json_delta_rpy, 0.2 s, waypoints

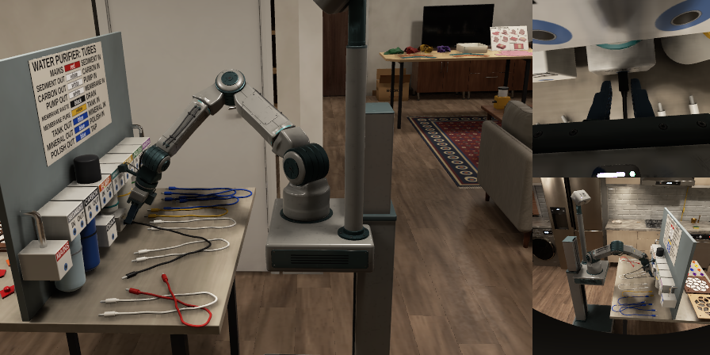R 629 1 79, 48 0 -88, -1 -100 0, 24. Base. Camera 23 1564 768, 10 -94 -33, -100 -9 -4

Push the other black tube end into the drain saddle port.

{"arm": {"position": {"x": -21.7, "y": 29.7, "z": 23.9}, "rotation": {"roll": 0.0, "pitch": 0.0, "yaw": 5.0}}}
